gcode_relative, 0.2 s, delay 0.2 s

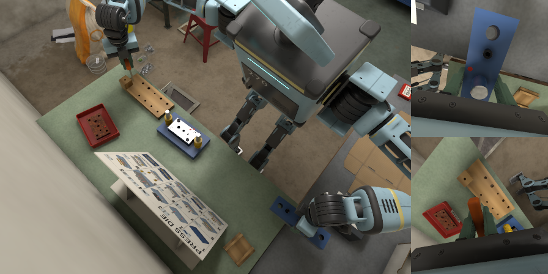R 415 -438 201, -1 0 -100, -91 41 1, 15. L 359 387 84, 1 0 -100, 99 11 1, 56. Base. Camera 690 226 938, -34 -29 -89, -72 70 4

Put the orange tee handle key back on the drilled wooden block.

T1 G91 G1 X1.9 Y-20.1 Z-6.4 A0.1 B0.2 C8.5 S0.2
T2 G91 G1 X0.0 Y0.0 Z0.0 A0.0 B0.0 C0.0 S45.9
